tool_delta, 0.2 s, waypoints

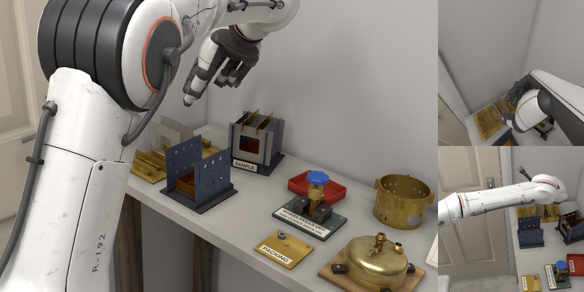R -38 340 928, -46 89 5, 11 0 99, 31, tips 21 40 177, 34 92 178, 9 93 178, -14 58 93, -30 55 84. Base. Camera 523, 2 45 90, 100 -5 0

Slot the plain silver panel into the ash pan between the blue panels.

R516532515484502531501t500500500i500500500m500500500r500500500l500500500 B501500500
